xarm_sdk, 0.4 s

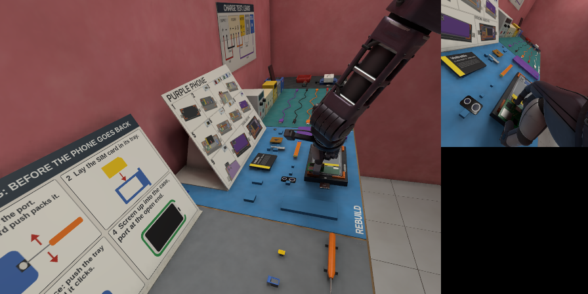R -37 -636 846, 4 -7 -100, -64 -77 3, 21, tips 14 16 91, 14 61 92, 5 38 54, -9 35 49, -18 34 44. Base. Camera 309 -186 1201, -19 -87 -45, -95 27 -12
arm.set_servo_cartesian([-36.9, -636.4, 845.7, 178.5, -4.3, -39.6])
arm.set_gripper_position(222)
arm.move_thumb(13.7, 15.6, 91.2)
arm.move_index(13.9, 60.8, 92.3)
arm.move_middle(5.4, 37.6, 53.8)
arm.move_ring(-8.7, 34.7, 48.7)
arm.move_little(-18.2, 34.1, 44.5)
base.move(0.0, 0.0, 0.0)

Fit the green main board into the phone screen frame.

arm.set_servo_cartesian([-86.5, -636.5, 830.5, 178.4, -5.7, -39.6])
arm.set_gripper_position(60)
arm.move_thumb(13.6, 19.1, 89.8)
arm.move_index(14.4, 55.6, 90.4)
arm.move_middle(5.4, 37.6, 53.7)
arm.move_ring(-8.9, 34.9, 48.5)
arm.move_little(-17.8, 34.2, 44.5)
base.move(-0.2, -0.2, 0.0)
